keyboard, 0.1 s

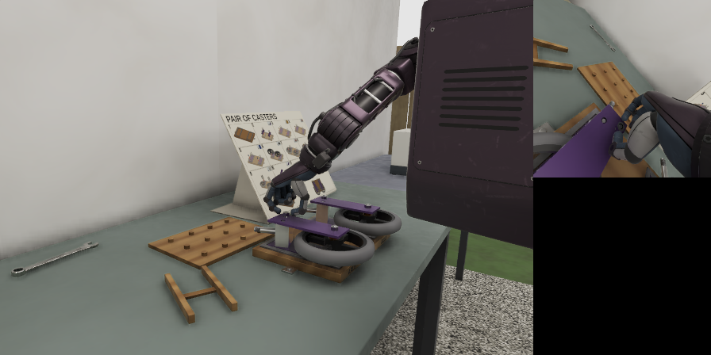R 43 230 716, 1 100 0, -90 1 43, 11, tips 15 23 90, 15 57 92, 6 36 60, -8 34 52, -18 33 47. Base. Camera 307, 0 21 98, 100 -1 0

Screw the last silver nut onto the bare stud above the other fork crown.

> s1 q8 x1
